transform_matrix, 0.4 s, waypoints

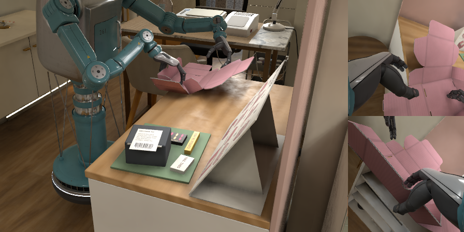R 480 -32 833, 10 -2 -99, 98 19 9, 70, tips 15 4 125, 21 90 126, 4 89 125. L 613 185 874, -27 -84 -46, -87 2 48, 70, tips 15 -4 124, 21 -89 125, 4 -90 125. Base. Camera 1072 -1476 1486, -33 82 -47, 93 38 1
right matrix: -0.183 0.978 0.100 0.480 0.982 0.187 -0.024 -0.032 -0.042 0.094 -0.995 0.833; gripper: 0.070; thumb: 0.015 0.004 0.125; index: 0.021 0.090 0.126; middle: 0.004 0.089 0.125
left matrix: 0.401 -0.875 -0.272 0.613 -0.538 0.015 -0.843 0.185 0.741 0.484 -0.464 0.874; gripper: 0.070; thumb: 0.015 -0.004 0.124; index: 0.021 -0.089 0.125; middle: 0.004 -0.090 0.125
base: 0.000 0.000 0.000

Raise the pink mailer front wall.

right matrix: -0.186 0.981 0.059 0.480 0.981 0.189 -0.040 -0.034 -0.050 0.050 -0.997 0.819; gripper: 0.061; thumb: 0.015 0.010 0.125; index: 0.021 0.085 0.126; middle: 0.004 0.087 0.125
left matrix: 0.462 -0.847 -0.263 0.610 -0.507 -0.009 -0.862 0.150 0.727 0.532 -0.434 0.864
